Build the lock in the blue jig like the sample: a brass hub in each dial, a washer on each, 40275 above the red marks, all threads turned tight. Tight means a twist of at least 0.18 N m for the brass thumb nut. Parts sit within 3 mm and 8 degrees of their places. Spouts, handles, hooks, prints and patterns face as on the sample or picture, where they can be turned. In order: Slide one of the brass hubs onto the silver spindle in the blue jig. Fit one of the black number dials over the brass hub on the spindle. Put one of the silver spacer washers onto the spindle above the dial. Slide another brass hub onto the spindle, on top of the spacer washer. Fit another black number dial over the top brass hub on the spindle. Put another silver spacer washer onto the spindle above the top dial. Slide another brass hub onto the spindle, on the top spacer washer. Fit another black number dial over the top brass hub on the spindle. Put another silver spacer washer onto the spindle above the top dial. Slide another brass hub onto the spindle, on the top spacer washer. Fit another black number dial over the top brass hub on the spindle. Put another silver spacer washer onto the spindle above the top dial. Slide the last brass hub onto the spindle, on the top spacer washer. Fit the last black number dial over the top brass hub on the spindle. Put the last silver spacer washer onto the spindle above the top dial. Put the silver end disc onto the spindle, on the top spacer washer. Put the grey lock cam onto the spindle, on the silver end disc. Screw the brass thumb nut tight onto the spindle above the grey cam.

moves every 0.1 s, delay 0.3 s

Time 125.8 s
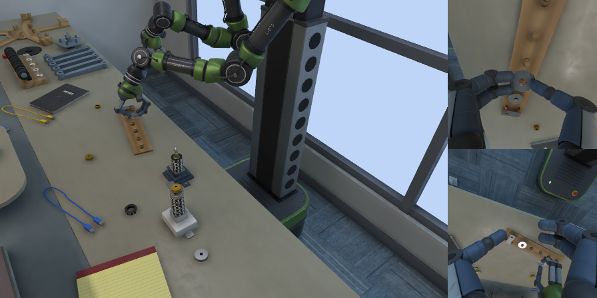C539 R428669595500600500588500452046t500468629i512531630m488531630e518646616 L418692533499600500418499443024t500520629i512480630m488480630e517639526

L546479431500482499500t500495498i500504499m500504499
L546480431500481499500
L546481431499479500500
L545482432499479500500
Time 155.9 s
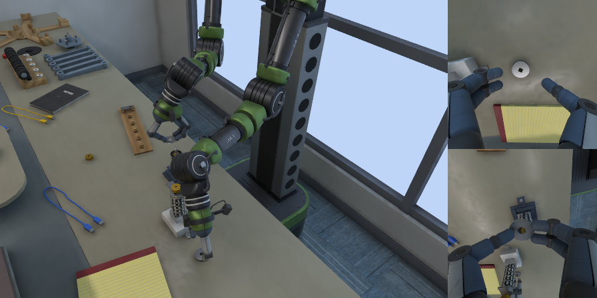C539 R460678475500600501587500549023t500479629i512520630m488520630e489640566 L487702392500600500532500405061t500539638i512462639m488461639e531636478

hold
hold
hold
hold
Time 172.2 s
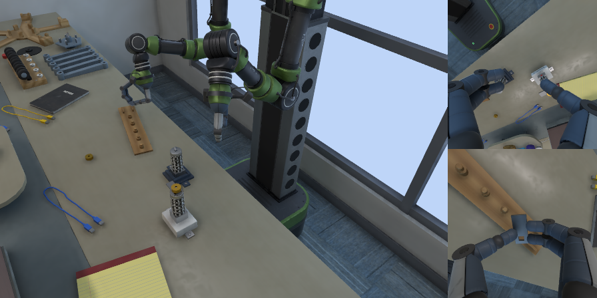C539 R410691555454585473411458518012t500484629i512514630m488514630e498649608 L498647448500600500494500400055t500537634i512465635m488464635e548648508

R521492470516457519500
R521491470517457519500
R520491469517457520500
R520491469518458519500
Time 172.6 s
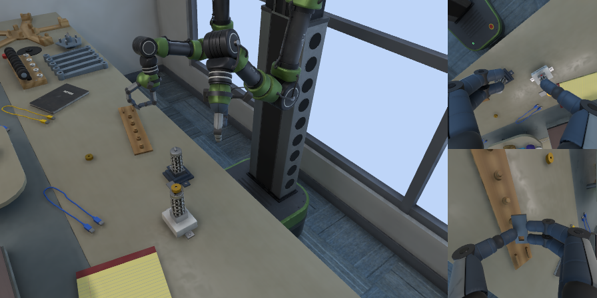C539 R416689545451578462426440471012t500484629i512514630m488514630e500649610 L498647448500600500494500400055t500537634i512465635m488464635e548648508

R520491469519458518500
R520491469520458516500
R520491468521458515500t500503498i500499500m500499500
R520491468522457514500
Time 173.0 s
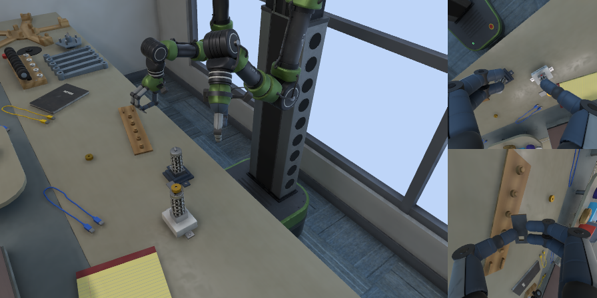C539 R422686535454576455462437432012t500484629i512514630m488514630e498649611 L498647448500600500494500400055t500537634i512465635m488464635e548648508

R519491468523457513500
R519491469524457511500
R519491469525457509500
R519492469526457506500
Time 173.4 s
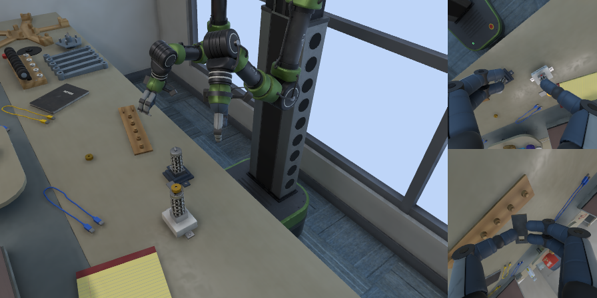C539 R429684525463581454509453412012t500484628i512514630m488514630e495650607 L498647448500600500494500400055t500537634i512465635m488464635e548648508

R518492469527456503500
R517492469527456500500
R517492469528456498500
R517493469527456496500
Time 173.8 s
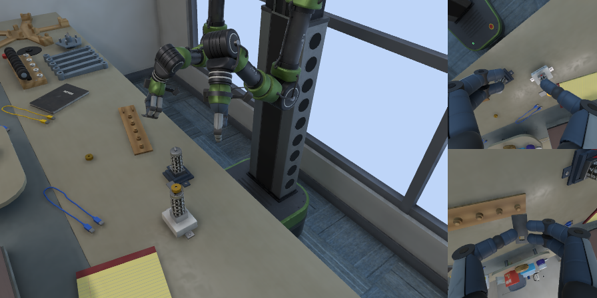C539 R435681515476590463553480418012t500485628i512514630m488514630e491649598 L498647448500600500494500400055t500537634i512465635m488464635e548648508

R517493470527455494500
R518494469523454494500
R519493469519452495500
R520494468512450497500
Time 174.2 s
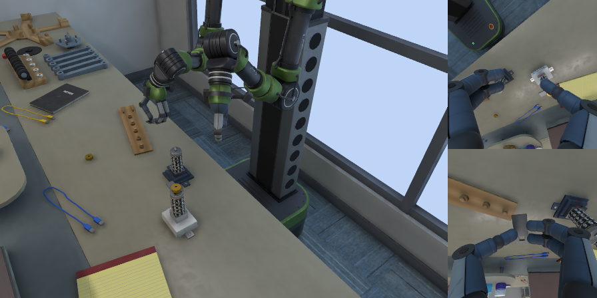C539 R441680506492598484586498449012t500485628i512514631m488514630e487647585 L498647448500600500494500400055t500537634i512465635m488464635e548648508

R520494468506449499500
R520496469502450500500
R519496470500454501500
R517497474499460501500
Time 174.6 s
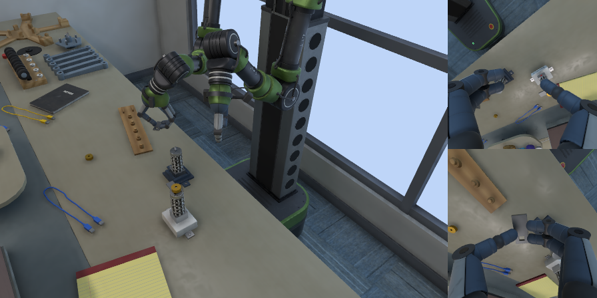C539 R447678496500600500600500499012t500485628i512514631m488514630e486644577 L498647448500600500494500400055t500537634i512465635m488464635e548648508

R514498478499466500500
R510498484499474500500
R507499489499482500500
R505499494499489500500
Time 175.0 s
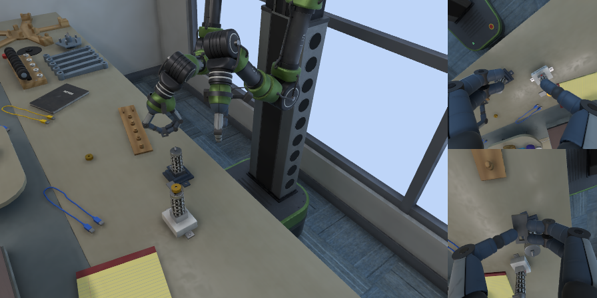C539 R453677487500600500590500544012t500485628i512514631m488514630e487644576 L498647448500600500494500400055t500537634i512465635m488464635e548648508

R503499498
hold
hold
hold
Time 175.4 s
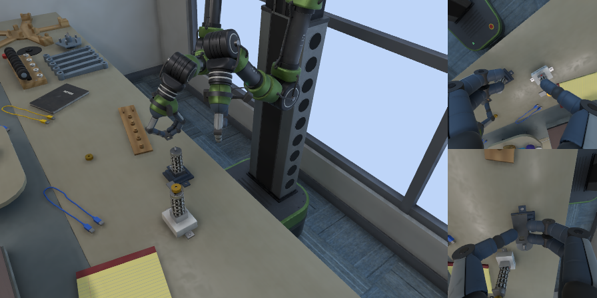C539 R455677484500600500581500558012t500485628i512514631m488514630e487644576 L498647448500600500494500400055t500537634i512465635m488464635e548648508

hold
hold
R500499502
hold
R500500502
R500500502
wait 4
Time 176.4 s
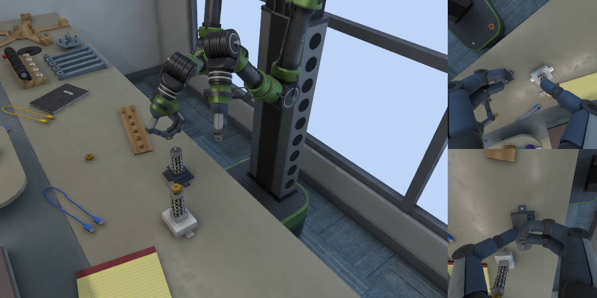C539 R454677484500600500581500559012t500485628i512514631m488514630e487644576 L498647448500600500494500400055t500537634i512465635m488464635e548648508

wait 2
R505499495
R510499488
R514499482501500500500
R515499480
R514500482
R511501486
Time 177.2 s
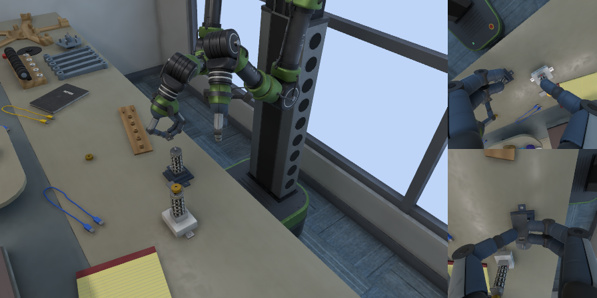C539 R456677482500600499581500559012t500485628i512514631m488514630e488643574 L498647448500600500494500400055t500537634i512465635m488464635e548648508

R507505492
R504509497
R502512500
R501512501
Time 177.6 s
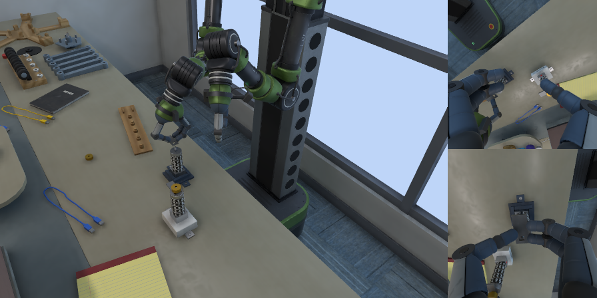C539 R460678476500600501581500559012t500485628i512514631m488514630e488642569 L498647448500600500494500400055t500537634i512465635m488464635e548648508

R500508501
hold
hold
Rt500502500i500497499m500497499
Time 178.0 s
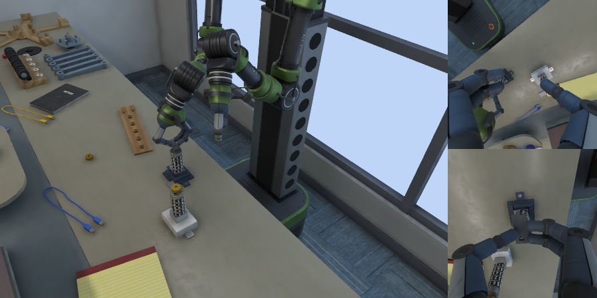C539 R461681476500600501581500559012t500485628i512514631m488514630e489642570 L498647448500600500494500400055t500537634i512465635m488464635e548648508

hold
hold
R500502501499498500500
R500504501499497500500t500504498
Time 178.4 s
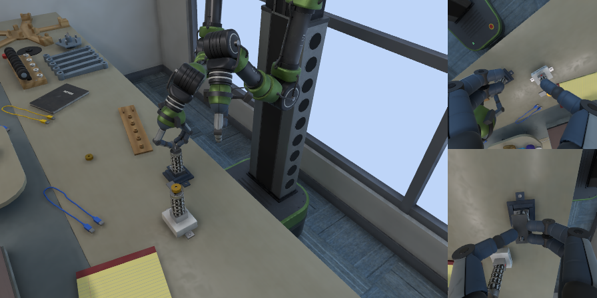C539 R461682476500600501581500559012t500484628i512514630m488514630e489642570 L498647448500600500494500400055t500537634i512465635m488464635e548648508

R500504501500497500500
hold
hold
hold
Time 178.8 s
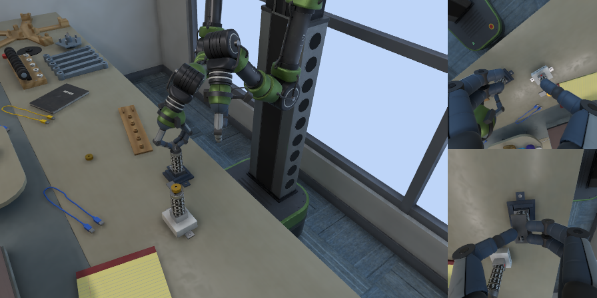C539 R461683476500600500580500560012t500484629i512513630m488513630e489642570 L498647448500600500494500400055t500537634i512465635m488464635e548648508

hold
Rt500503498i500498499m500498499
Rt500501500i500499500m500499500
Rt500499500i500501500m500501500
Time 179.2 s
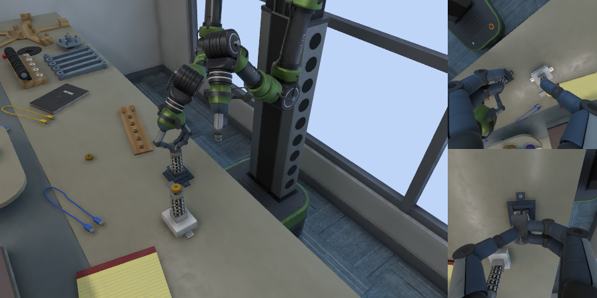C539 R461683476500600501579500561012t500484629i512513631m488513631e488642570 L498647448500600500494500400055t500537634i512465635m488464635e548648508

Rt500497500i500502500m500502500
Rt500496500i500504500m500504500
Rt500490500i500511500m500511500
Rt500487500i500515500m500515500
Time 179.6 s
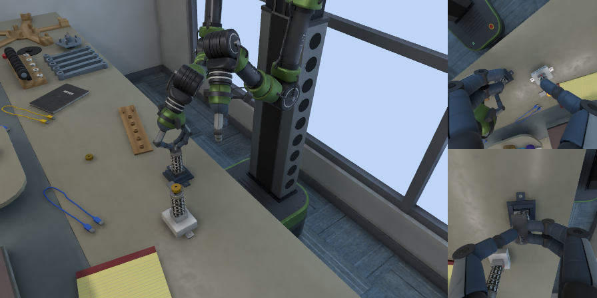C539 R461683476500600501579500561013t500483629i512514631m488514631e488642570 L498647448500600500494500400055t500537634i512465635m488464635e548648508

hold
hold
hold
hold
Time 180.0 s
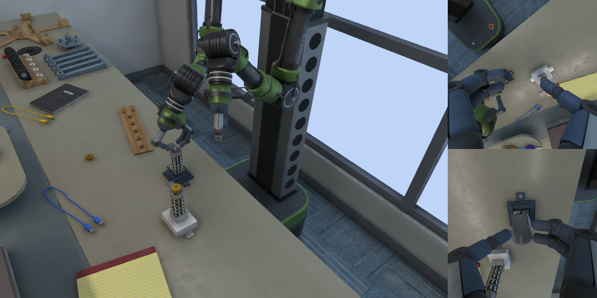C539 R461683476500600501579500561039t500471629i512527631m488527631e488642570 L498647448500600500494500400055t500537634i512465635m488464635e548648508

hold
R500498501
R500493502
R500488502
R500483501
R500480501
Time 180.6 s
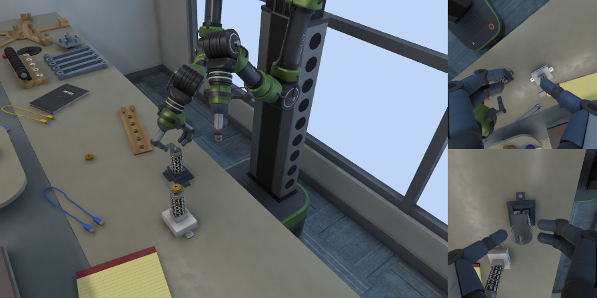C539 R461683476500600501579500561044t500469629i512530631m488530631e488642570 L498647448500600500494500400055t500537634i512465635m488464635e548648508

R500482501
R501486502
R501491501
hold
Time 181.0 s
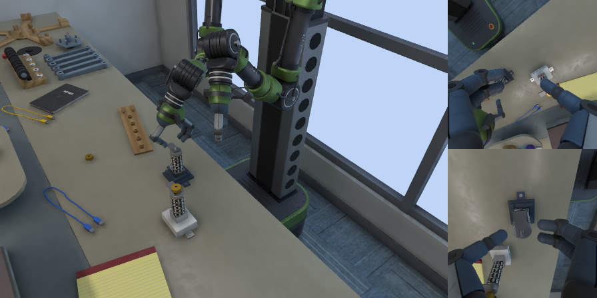C539 R461678476500600500579500561044t500469629i512530631m488530631e488642569 L498647448500600500494500400055t500537634i512465635m488464635e548648508

hold
hold
hold
Rt500498503i500502502m500502502
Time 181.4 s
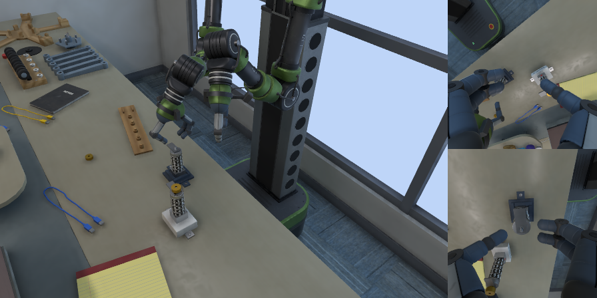C539 R461675476500600500579500561044t500469629i512530631m488530631e488641569 L498647448500600500494500400055t500537634i512465635m488464635e548648508

Rt500488511i500511510m500511510
Rt500473517i500527516m500527516
Rt500463514i500533514m500533514
Rt500469506i500528507m500528507
hold
Rt500492499i500510499m500510499
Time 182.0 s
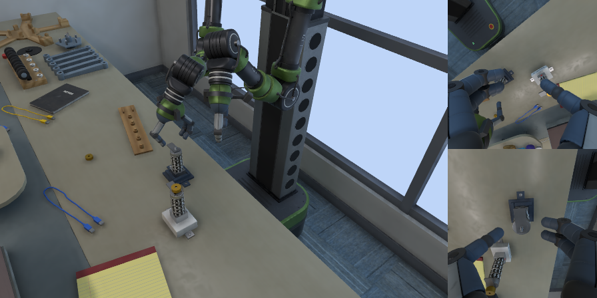C539 R461676476500600501579500561081t500451643i512548644m488548644e488641569 L498647448500600500494500400055t500537634i512465635m488464635e548648508

R500499502t500497499
hold
R498496503t500509500i500491500m500491500
R494491504500501500500t500512500i500488500m500488500
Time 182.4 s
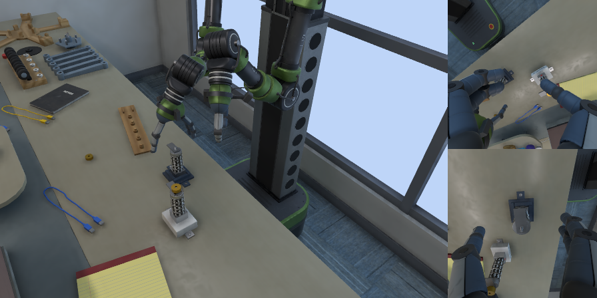C539 R461676476500600501579500561126t500425646i512572647m488572647e488641569 L498647448500600500494500400055t500537634i512465635m488464635e548648508

R482489510500503500500t500512500i500489500m500489500
R466492517499505500500t500511499i500490499m500490499
R450499525499508500500t500511500i500490500m500489500
R439505531500509500500t500511500i500490500m500489500
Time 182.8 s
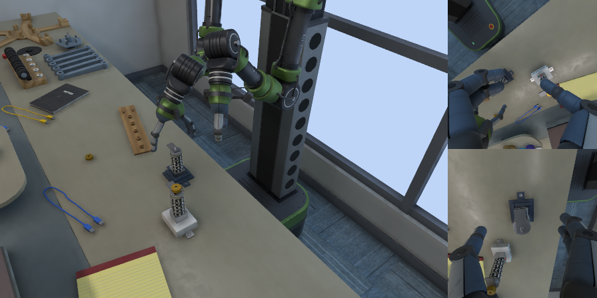C539 R460674476500600501579500561112t500434646i512564647m488564647e488641569 L498647448500600500494500400055t500537634i512465635m488464635e548648508

R433509533500510500500t500512500i500489500m500489500
R431512534500510500500t500511500i500489500m500489500
R430514535500511501500t500511500i500489500m500489500
R431516535500511501500t500512500i500489500m500488500
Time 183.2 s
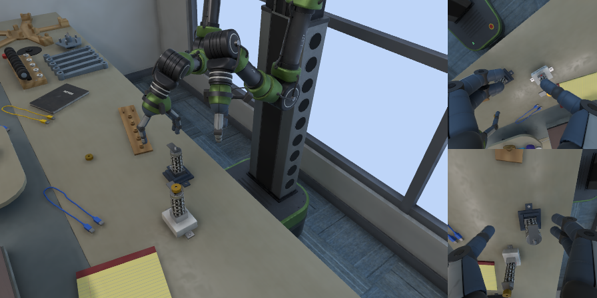C539 R444674483500600500584500554088t500447646i512553647m488552647e483642572 L498647448500600500494500400055t500537634i512465635m488464635e548648508

R431517535500510501500t500502500i500499500m500499500
R431518534500510501500t500504499i500497499m500497499
R431519534500510501500t500503500i500497500m500497500
R431520534500510500500t500505500i500495500m500495500
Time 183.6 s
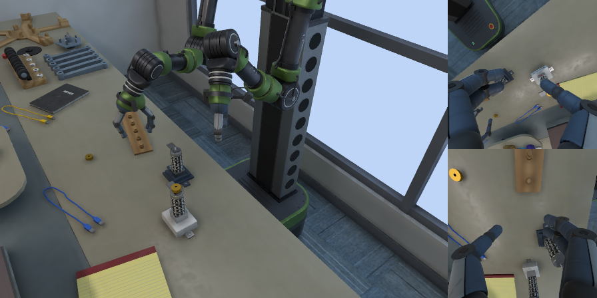C539 R422679493501600500590499544061t500461646i512540647m488539647e477642575 L498647448500600500494500400055t500537634i512465635m488464635e548648508

R432521534500509500500i500495500m500495500
R432521534500508501500i500498500m500498500
R433520534500508501500t500506499i500496499m500496499
R434519533500507501500t500501500i500498500m500499500
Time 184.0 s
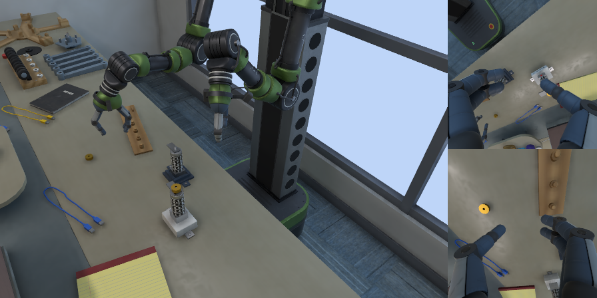C539 R400685503501600500594499534055t500464646i512537647m488536647e469640576 L498647448500600500494500400055t500537634i512465635m488464635e548648508

R438518532500507501500t500499500
R443517529500506501500
R451516525499505501500
R460515520499504501500
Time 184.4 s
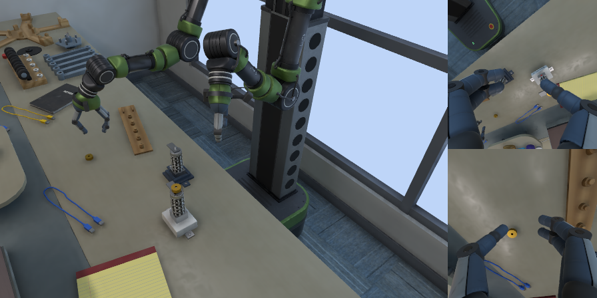C539 R379692512501600500596499526048t500468645i512534646m488533646e458636575 L498647448500600500494500400055t500537634i512465635m488464635e548648508

R470513516
R480512511
R489509507
hold
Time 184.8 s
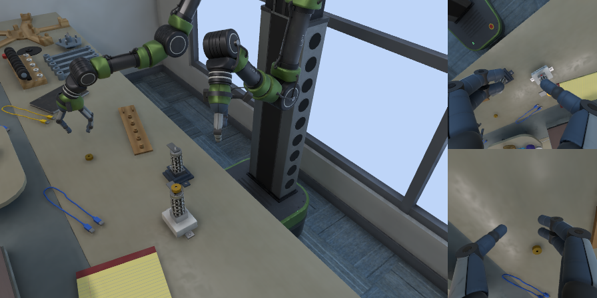C539 R363697520501600500598499521051t500465645i512533647m488534647e449631574 L498647448500600500494500400055t500537634i512465635m488464635e548648508

hold
hold
hold
hold
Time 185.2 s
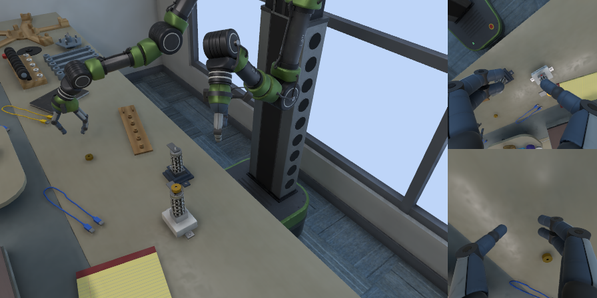C539 R359700522500600500598500520051t500465645i512533647m488534647e447630574 L498647448500600500494500400055t500537634i512465635m488464635e548648508

hold
R501499499
hold
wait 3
B500504500
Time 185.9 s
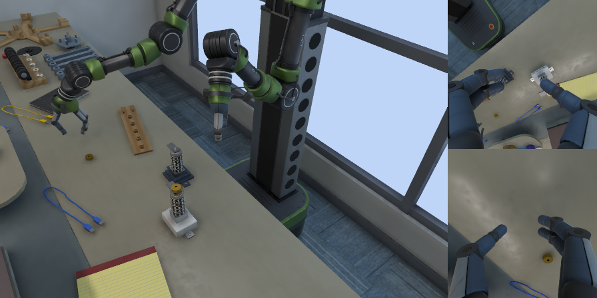C539 R359700521500600500598500520051t500465645i512533647m488534647e447630574 L498647448500600500494500400055t500537634i512465635m488464635e548648508

B500515500
B500531500
B501544499
B501553499
B501555499
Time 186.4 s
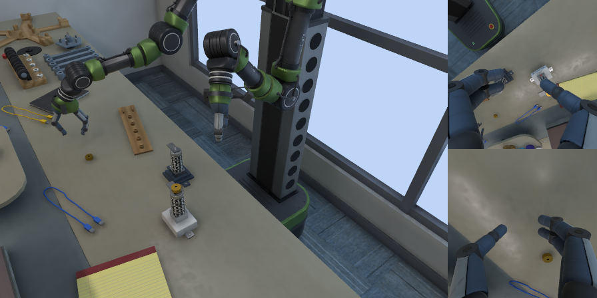C539 R360701519500600499598500520051t500465645i512533647m488534647e450630569 L499647446500600500494500400055t500537634i512465635m488464635e552648503

B500551500
R499500503500501500500 B500540500
B500526500
R498500505
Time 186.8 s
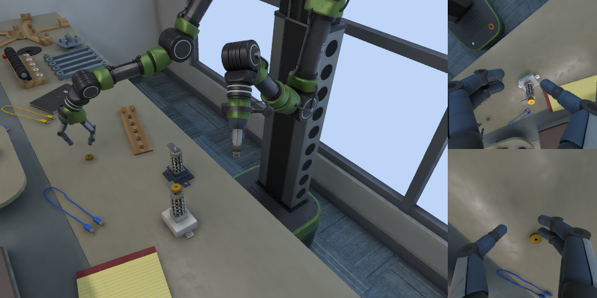C539 R374700500500600500598500520051t500465645i512533647m488534647e463630551 L513647426500600501494501400055t500537634i512465635m488464635e565648485

hold
hold
hold
hold
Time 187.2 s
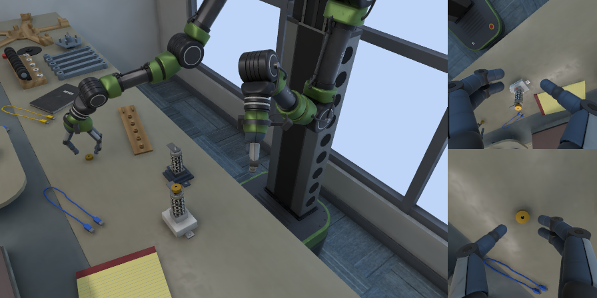C539 R380700493500600500598500519051t500465645i512533647m488534647e467629545 L519647419500600501494500400055t500537634i512465635m488464635e568648479

hold
hold
hold
hold
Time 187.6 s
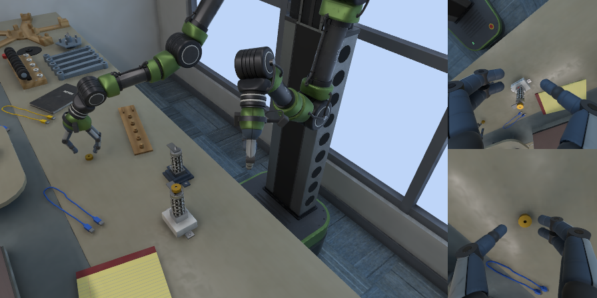C539 R379700494500600500598500519051t500465645i512533647m488534647e467629545 L518647420500600500494500400055t500537634i512465635m488464635e568648479

hold
hold
hold
hold
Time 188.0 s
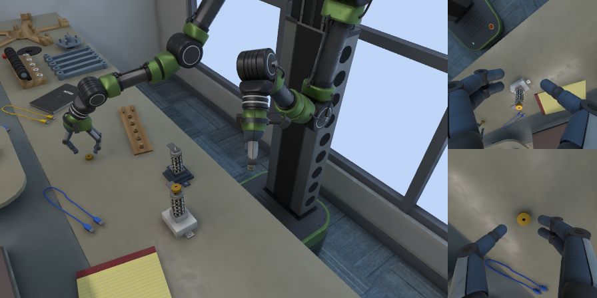C539 R379700493500600500598500519051t500465645i512533647m488534647e467629545 L518647420500600500494500400055t500537634i512465635m488464635e568648479

hold
hold
hold
hold
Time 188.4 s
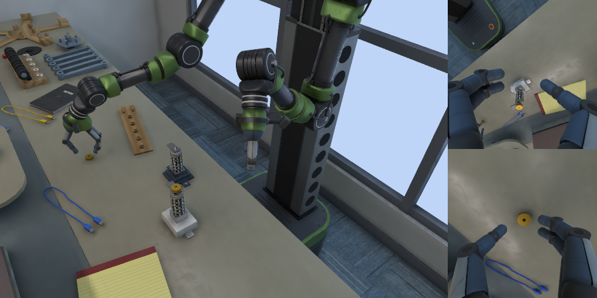C539 R379700493500600500598500519051t500465645i512533647m488534647e467629545 L518647420500600500494500400055t500537634i512465635m488464635e568648479

R501506501500502500500t500504500i500496500m500496500
R502512501500504500500t500505500i500495500m500495500
R502518502500504500500t500505500i500495500m500495500
R502519502500504500500t500505500i500495500m500495500
R501516501t500505500i500495500m500495500
R501512501t500505500i500495500m500495500
